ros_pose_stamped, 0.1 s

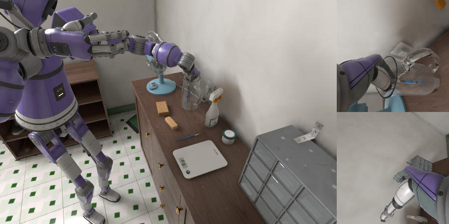R 446 -83 660, 30 95 12, 94 -27 -20, 96, tips 15 -12 123, 21 106 124, 4 106 125, -13 107 122. L 469 521 173, -40 18 -90, -49 -87 5, 1, tips 15 -35 125, 16 -58 125, 6 -44 71, -10 -40 62. Camera 789 -493 820, -31 70 -64, 91 41 0
right_pose: {position: {x: 0.4462, y: -0.0828, z: 0.6601}, orientation: {x: -0.571, y: -0.333, z: -0.557, w: 0.502}}
right_gripper: {position: 0.0960}
right_thumb: {thumb_x: 0.0149, thumb_y: -0.0120, thumb_z: 0.1231}
right_index: {index_x: 0.0211, index_y: 0.1056, index_z: 0.1242}
right_middle: {middle_x: 0.0040, middle_y: 0.1063, middle_z: 0.1253}
right_ring: {ring_x: -0.0125, ring_y: 0.1067, ring_z: 0.1216}
left_pose: {position: {x: 0.4688, y: 0.5205, z: 0.1731}, orientation: {x: -0.941, y: 0.250, z: 0.223, w: 0.035}}
left_gripper: {position: 0.0009}
left_thumb: {thumb_x: 0.0150, thumb_y: -0.0353, thumb_z: 0.1245}
left_index: {index_x: 0.0159, index_y: -0.0582, index_z: 0.1252}
left_middle: {middle_x: 0.0062, middle_y: -0.0442, middle_z: 0.0709}
left_ring: {ring_x: -0.0099, ring_y: -0.0402, ring_z: 0.0625}

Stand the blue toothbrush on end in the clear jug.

right_pose: {position: {x: 0.4464, y: -0.0828, z: 0.6597}, orientation: {x: -0.571, y: -0.333, z: -0.557, w: 0.502}}
left_pose: {position: {x: 0.4688, y: 0.5205, z: 0.1742}, orientation: {x: -0.941, y: 0.250, z: 0.223, w: 0.035}}
left_gripper: {position: 0.0002}
left_thumb: {thumb_x: 0.0150, thumb_y: -0.0363, thumb_z: 0.1245}
left_index: {index_x: 0.0159, index_y: -0.0572, index_z: 0.1252}
left_middle: {middle_x: 0.0062, middle_y: -0.0440, middle_z: 0.0712}
left_ring: {ring_x: -0.0099, ring_y: -0.0402, ring_z: 0.0624}
